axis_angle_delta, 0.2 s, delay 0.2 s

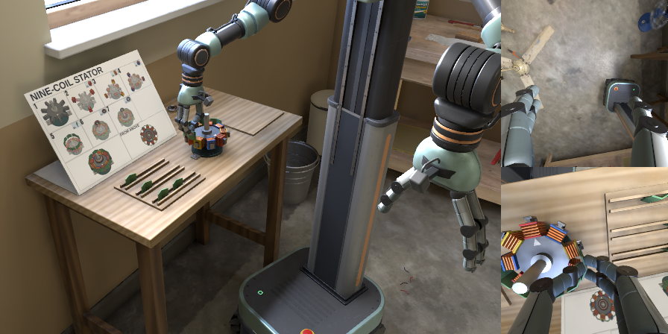R 289 -320 98, 9 1 -100, 98 17 9, 0, tips 0 -6 144, 12 6 145, -12 5 146. L 464 547 376, 0 0 -100, 0 -100 0, 126, tips 0 75 145, 12 -74 147, -12 -74 147. Base. Camera 1031 795 835, -56 -63 -54, -76 65 4

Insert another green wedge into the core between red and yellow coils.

right position: 0.0 0.0 -1.0; rotation: -0.61 -0.74 0.27 0.4; thumb: 0.0 1.2 -0.7; index: 0.0 -0.9 -0.4; middle: 0.0 -1.0 -0.5
left position: 0.0 0.0 0.0; rotation: 0.77 -0.64 0.00 0.1
base: 0.0 0.0 0.0
